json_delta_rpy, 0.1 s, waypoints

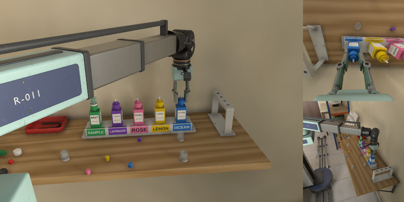R 701 -483 139, 0 0 -100, -7 100 0, 27. Camera -198 -315 530, 91 -5 -40, -7 -100 -3

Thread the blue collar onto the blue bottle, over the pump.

{"arm": {"position": {"x": -0.1, "y": 0.1, "z": -1.5}, "rotation": {"roll": 0.0, "pitch": 0.0, "yaw": -2.3}, "grip": 0.00}}
